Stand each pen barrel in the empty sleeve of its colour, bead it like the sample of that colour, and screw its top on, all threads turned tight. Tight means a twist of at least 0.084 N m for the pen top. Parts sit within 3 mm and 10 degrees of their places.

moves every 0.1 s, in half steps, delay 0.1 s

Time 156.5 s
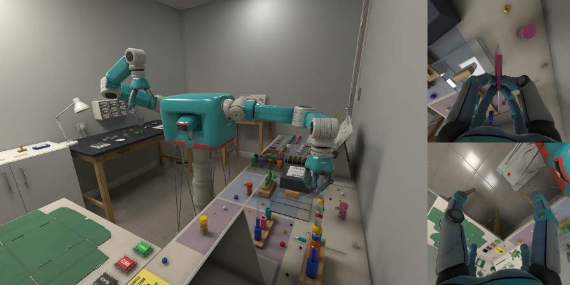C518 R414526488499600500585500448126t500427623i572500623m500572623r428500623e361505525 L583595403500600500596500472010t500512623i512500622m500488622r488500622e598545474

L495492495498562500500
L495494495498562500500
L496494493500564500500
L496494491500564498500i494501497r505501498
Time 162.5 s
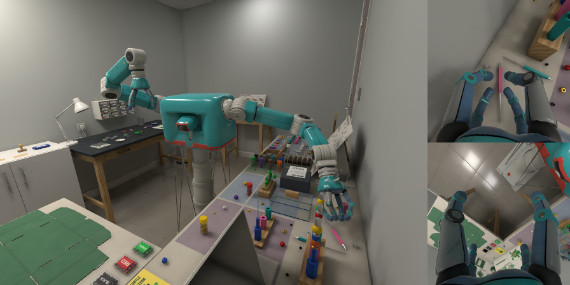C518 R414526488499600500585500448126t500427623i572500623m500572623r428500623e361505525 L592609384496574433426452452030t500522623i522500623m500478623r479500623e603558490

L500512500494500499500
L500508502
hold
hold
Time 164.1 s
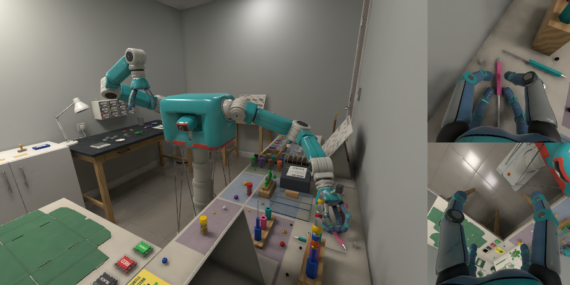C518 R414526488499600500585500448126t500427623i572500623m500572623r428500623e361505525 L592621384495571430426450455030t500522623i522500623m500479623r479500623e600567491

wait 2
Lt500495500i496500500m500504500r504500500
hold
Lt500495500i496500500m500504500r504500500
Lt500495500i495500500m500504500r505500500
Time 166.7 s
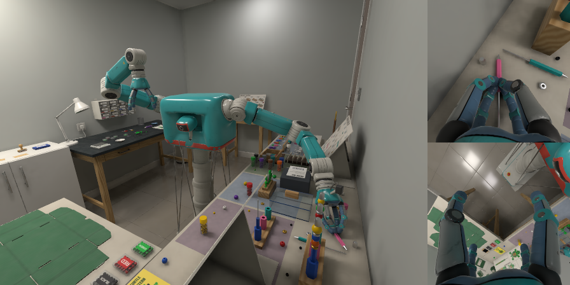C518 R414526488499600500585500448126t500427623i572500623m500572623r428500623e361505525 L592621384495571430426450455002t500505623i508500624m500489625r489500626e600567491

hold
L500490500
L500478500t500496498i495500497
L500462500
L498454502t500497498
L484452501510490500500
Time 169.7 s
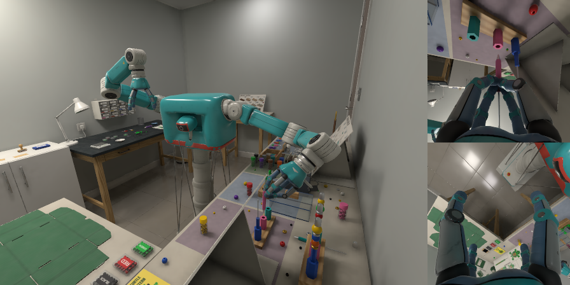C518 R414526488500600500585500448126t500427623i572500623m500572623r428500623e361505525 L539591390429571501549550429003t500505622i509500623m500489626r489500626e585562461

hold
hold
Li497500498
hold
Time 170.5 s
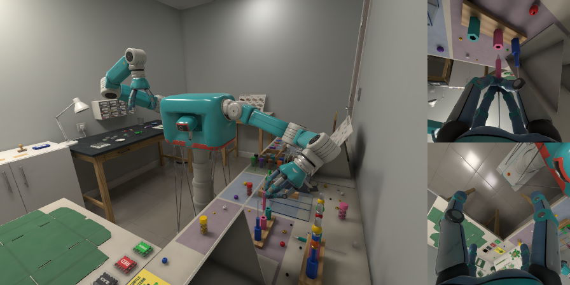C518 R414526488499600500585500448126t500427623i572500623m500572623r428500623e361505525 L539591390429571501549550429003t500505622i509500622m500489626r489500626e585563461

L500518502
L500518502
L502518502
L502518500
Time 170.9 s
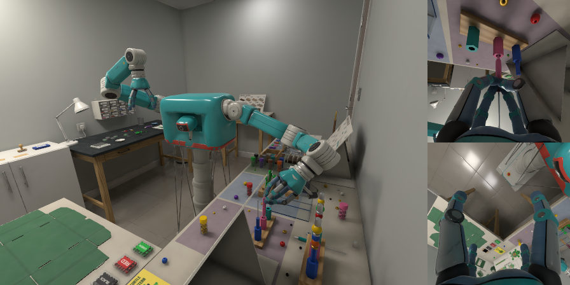C518 R414526488499600500585500448126t500427623i572500623m500572623r428500623e361505525 L540597390429571501548550428003t500505622i509500623m500489626r489500626e584565461

L500518502
L500520502
L500524502
L500522500
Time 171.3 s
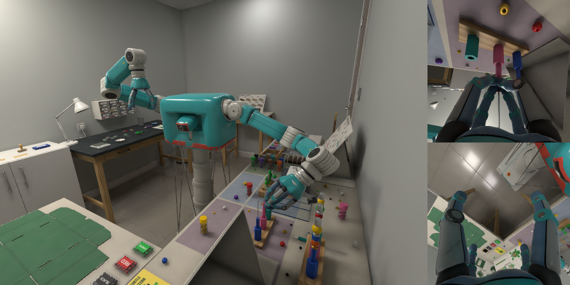C518 R414526488499600500585500448126t500427623i572500623m500572623r428500623e361505525 L540602390429571502548550428003t500505622i509500623m500489626r489500626e583567461

L500518500
L502512502
hold
Lt500499499
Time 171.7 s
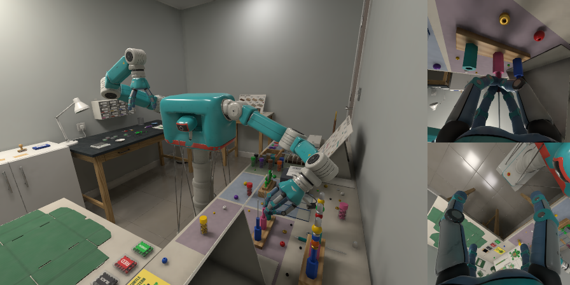C518 R414526488500600500585500448126t500427623i572500623m500572623r428500623e361505525 L539606390429570501548550428003t500505622i509500623m500489626r489500626e583569461

hold
L502498502
Lt500503500i502500500m500507496r507500496
Lt500512500i511500501m500498497r498500497
Lt500517500i516500501m500492497r492500497
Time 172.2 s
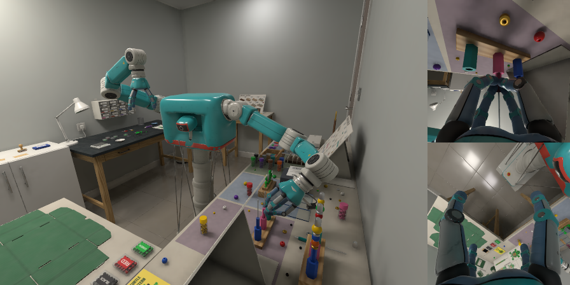C518 R414526488500600500585500448126t500427623i572500623m500572623r428500623e361505525 L540606390429570501548550428006t500507622i510500623m500488626r489500626e583569462

Lt500513501i513500501m500492498r492500498
Li507500501m500493499r492500499
Lt500501500i501500500r496500500
Lt500499500m500499500
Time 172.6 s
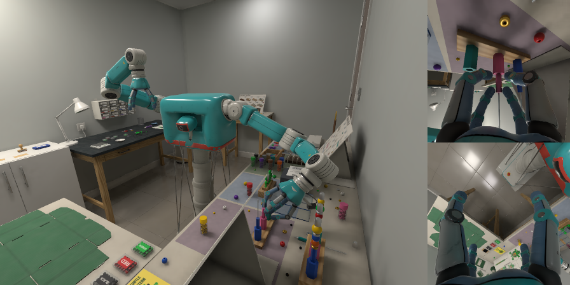C518 R414526488499600500585500448126t500427623i572500623m500572623r428500623e361505525 L540606390429571501548550428028t500522623i523500624m500481623r481500623e583569462

Li498500500
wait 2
L518478500t500506501i505500500m500494501r494500501
L537458500t500514501i514500500m500485501r485500501
L541444501t500521500i521500499m500478500r478500500e512474498
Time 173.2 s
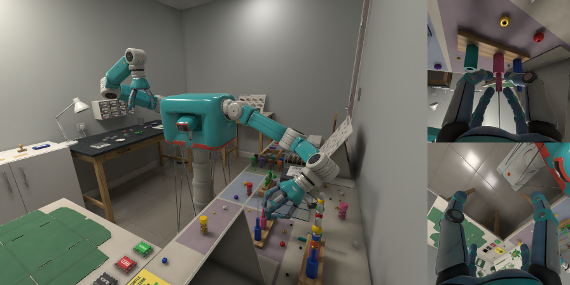C518 R414526488499600500585500448126t500427623i572500623m500572623r428500623e361505525 L540606390429571502548550428028t500521622i522500624m500480623r480500623e583568462

L535438503500504498500t500516500
L528436504499514496500i510500499
L522440510499530494500
L519454510498546490500i501500500
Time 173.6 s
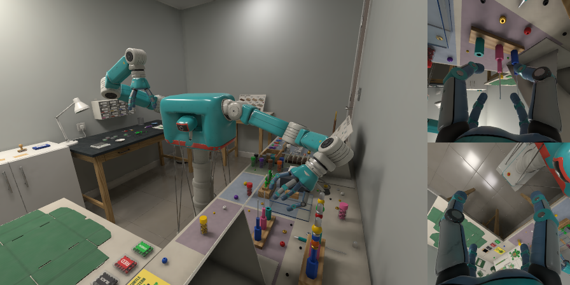C518 R414526488499600500585500448126t500427623i572500623m500572623r428500623e361505525 L549592391430572504545549425070t500542623i542500623m500459623r459500623e585560460

L517466511498556488500e463446451
L517470513495560487500e466438454
L519470514491562488500e468444464
L517474515492558490500e474446475
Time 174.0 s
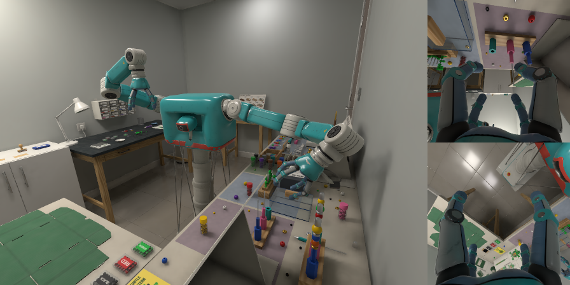C518 R414526488499600500585500448126t500427623i572500623m500572623r428500623e361505525 L553584393443577529516545412072t500543623i543500623m500457623r457500623e578549450

L515478513492552491500e484438483
L517478513492552491500e487440488
Re498496502 L521474514490556490500e489444494
L525476513488560492500e492448500
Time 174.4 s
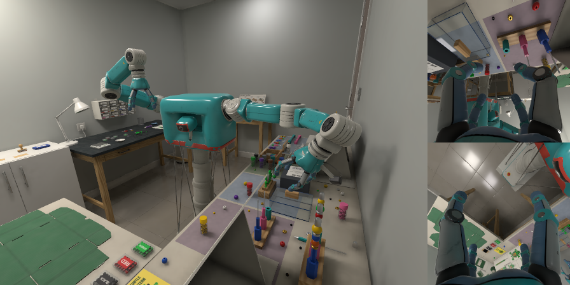C518 R414526488499600500585500448126t500427623i572500623m500572623r428500623e361505525 L557579397464583544481539410072t500543623i543500623m500457623r457500623e574536446

L527480511487562495500e498462500
L528482504487562495500
L530490496487562497500
L524502489487562499500
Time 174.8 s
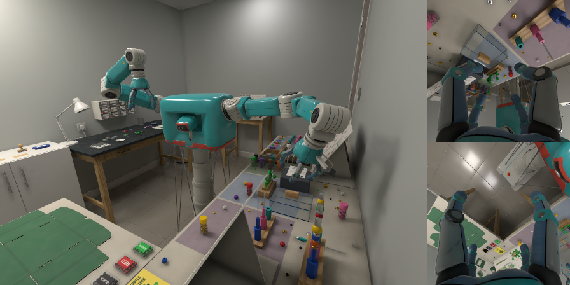C518 R414525488499600500585500448126t500427623i572500623m500572623r428500623e361504525 L564574398490588546443533425072t500543623i543500623m500457623r457500623e573527446

L517512484486562501500
L511522483486562501500
L507526484486562503500
L505526485487562505500
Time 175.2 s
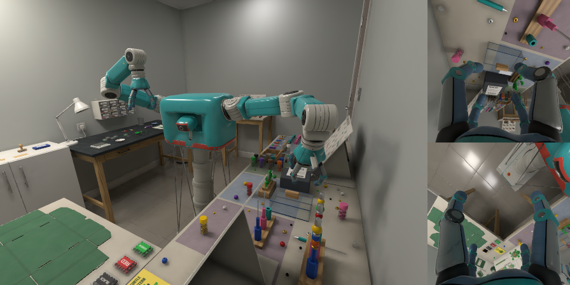C518 R414526488499600500585500448126t500427623i572500623m500572623r428500623e361504525 L568577395510592537414527457072t500543623i543500623m500457623r457500623e574527447

L503526485487562507500
L501528485488560509500
L501528485490560510500
L501528485492562510500
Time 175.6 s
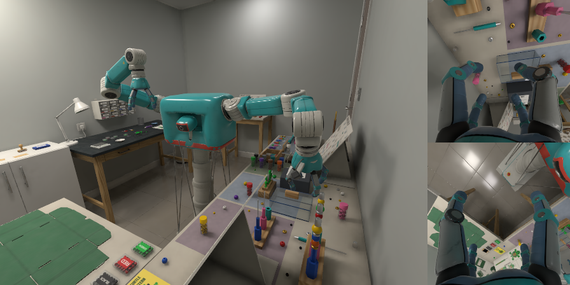C518 R414526488500600500585500448126t500427623i572500623m500572623r428500623e361504525 L569584391519596521402520499072t500543623i543500623m500457623r457500623e577526449

L501528485492562510500
L501528485492562512500
L499528486495562513500
L499528486497560513500
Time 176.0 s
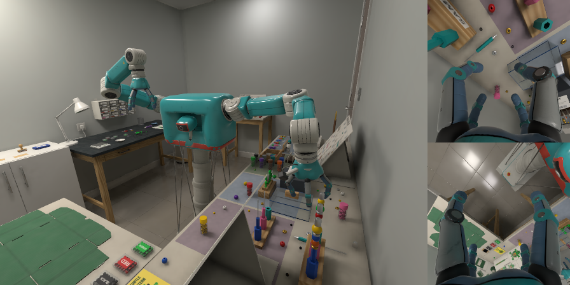C518 R414526488500600500585500448126t500427623i572500623m500572623r428500623e361504525 L569591387518598507411513544072t500543623i543500623m500457623r457500623e580526452

L501528485499560513500
L501530485499562515500
L501530487501562514500
L501532487502558512500
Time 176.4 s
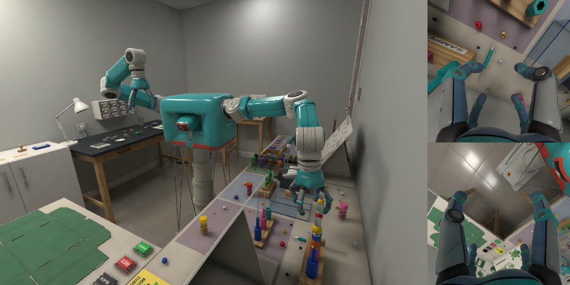C518 R414526488500600500585500448126t500427623i572500623m500572623r428500623e361504525 L569598383508600499440506580072t500543623i543500623m500457623r457500623e581529452

L499534486502550510500
L499538488502536508500
L500540492
L502530498500504500500
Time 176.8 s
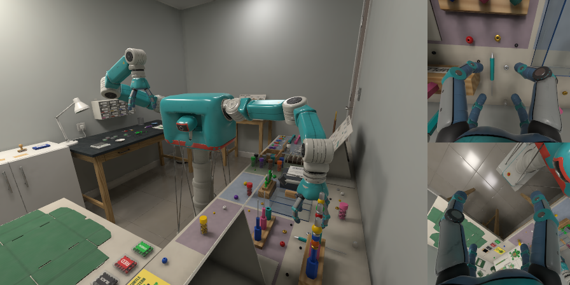C518 R414526488500600500585500448126t500427623i572500623m500572623r428500623e361504525 L568606380500600500473500596072t500543623i543500623m500457623r457500623e579535450

L500512500
hold
hold
hold
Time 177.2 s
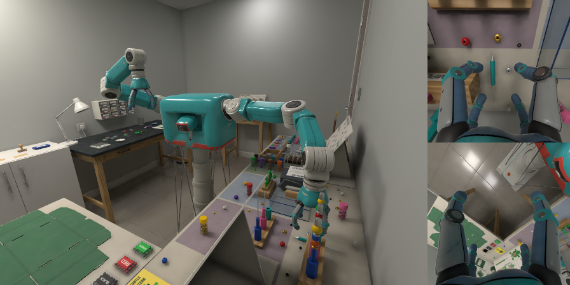C518 R414526488499600500585500448126t500427623i572500623m500572623r428500623e361504525 L568611380500600500475500597072t500543623i543500623m500457623r457500623e578537449

hold
hold
hold
hold
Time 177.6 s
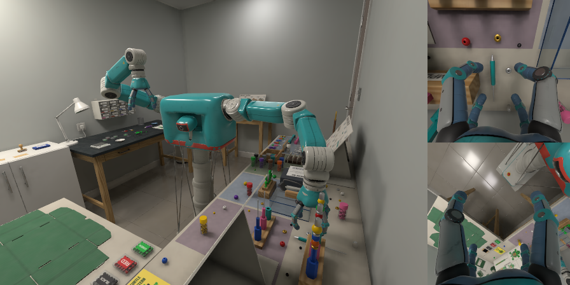C518 R414526488499600500585500448126t500427623i572500623m500572623r428500623e361504525 L568611380500600500475500597072t500543623i543500623m500457623r457500623e578537449

L502522502
L503544503
L502548502
L502540502
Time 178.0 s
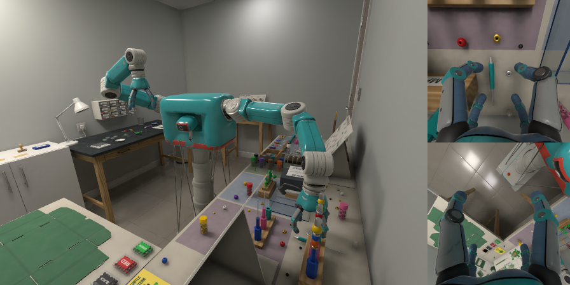C518 R414526488499600500585500448126t500427623i572500623m500572623r428500623e361504525 L569616380500600500474500597072t500543623i543500623m500457623r457500623e577540448

L500530502
L502518502
L500508502
hold
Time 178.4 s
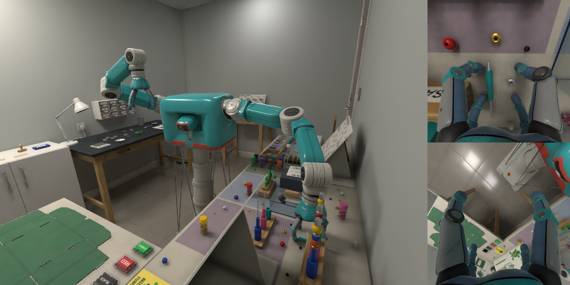C518 R414526488499600500585500448126t500427623i572500623m500572623r428500623e361504525 L569623380500600500475500597072t500543623i543500623m500457623r457500623e576544447

L500502502500502500500
Lr500500501
hold
Lt500496500i496500500m500504500r504500501
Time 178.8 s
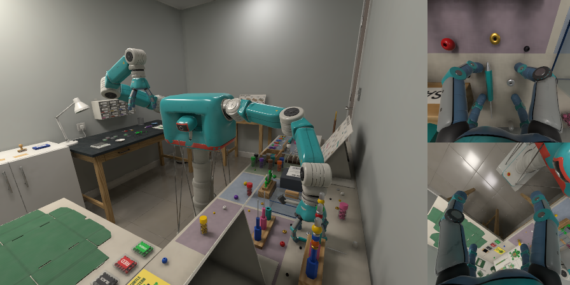C518 R414526488500600500585500448126t500427623i572500623m500572623r428500623e361504525 L569623380500600500475500597072t500543623i543500623m500457623r457500623e576544447

L500498500t500488500i488500500m500512500r512500500
L500496500t500488500i488500500m500512500
Lt500488500i488500500m500512500r512500500
Lt500494500i489500500m500510500r511500500
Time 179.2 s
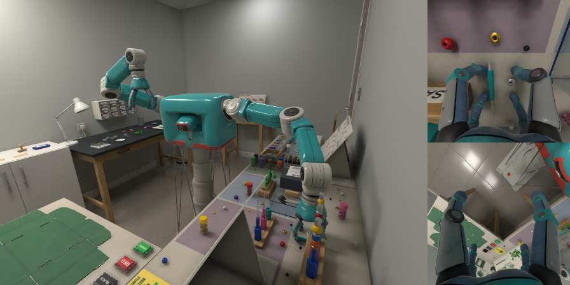C518 R414526488499600500585500448126t500427623i572500623m500572623r428500623e361504525 L569623380501600500475500597058t500536623i536500623m500464623r463500623e576544447

Lt500494500i495500500m500505500r505500500
Lt500496500i496500500m500505500r505500500
Lt500496499i496500499m500504499r504500499
Lt500494498i490500497m500510497r510500497
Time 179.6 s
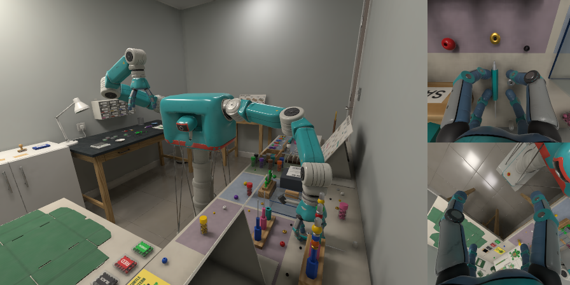C518 R414526488499600500585500448126t500427623i572500623m500572623r428500623e361504525 L569623380500600500475500597039t500526623i526500623m500474623r473500623e576544447

Lt500499500i499500500m500501500r501500500
Lt500501501r499500501
hold
hold
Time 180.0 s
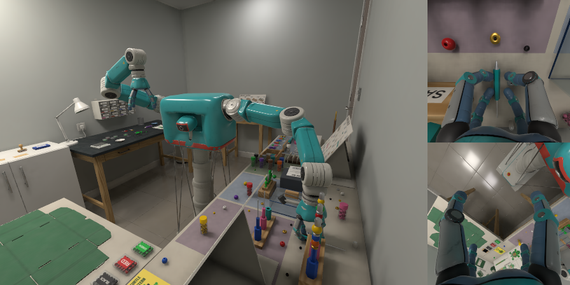C518 R414526488499600500585500448126t500427623i572500623m500572623r428500623e361504525 L569623380500600500475500597031t500522623i522500622m500478622r478500622e576544447

hold
hold
L500500502
L500502502
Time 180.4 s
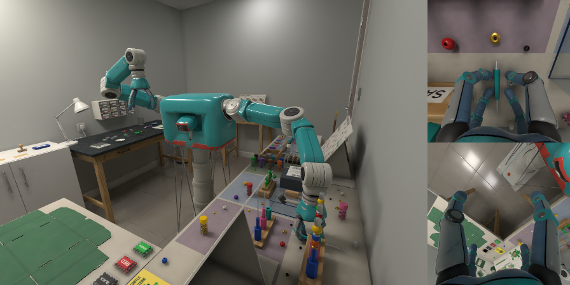C518 R414526488499600500585500448126t500427623i572500623m500572623r428500623e361504525 L569623380500600500475500597033t500523623i523500623m500477623r477500623e576544447

hold
Lt500501500
hold
hold
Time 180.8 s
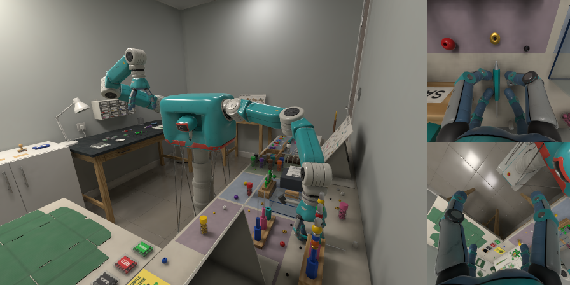C518 R414526488499600500585500448126t500427623i572500623m500572623r428500623e361504525 L569623380500600500475500597033t500523623i523500623m500477623r477500623e576544447

Lt500495500i496500500m500504500r504500500
hold
Lt500495500i495500500m500505500r505500500
Lt500495500i495500500m500505500r505500500
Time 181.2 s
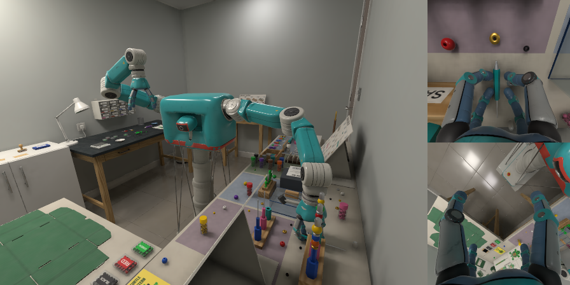C518 R414526488500600500585500448126t500427623i572500623m500572623r428500623e361504525 L569623380500600500475500597030t500521623i522500623m500478623r478500623e576544447

Lt500495500i495500500m500505500r505500500
Lt500495500i495500500m500505500r505500500
Lt500495500i495500500m500505500r505500500
Lt500500499i499500500m500505500r505500500
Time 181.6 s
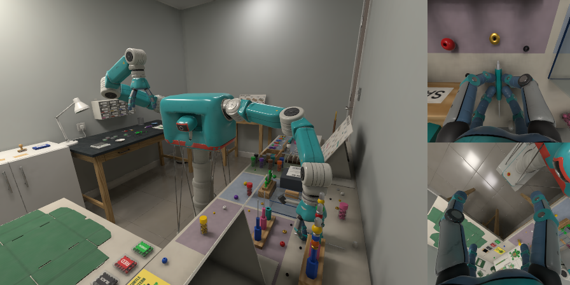C518 R414526488500600500585500448126t500427623i572500623m500572623r428500623e361504525 L569623380500600500475500597018t500515623i516500623m500484623r484500623e576544447

Lt500497498i496500498m500504498r504500498
Lt500494496i491500495m500508495r508500495
Lm500508495
Lt500495498
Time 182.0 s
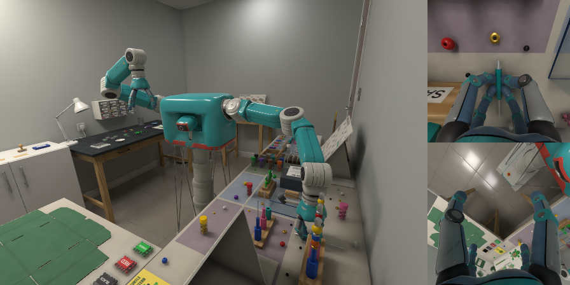C518 R414526488499600500585500448126t500427623i572500623m500572623r428500623e361504525 L569623380500600500475500597014t500514622i514500623m500486623r486500623e576544447

Lr507500497
Lm500506497
Li494500497
L500496500
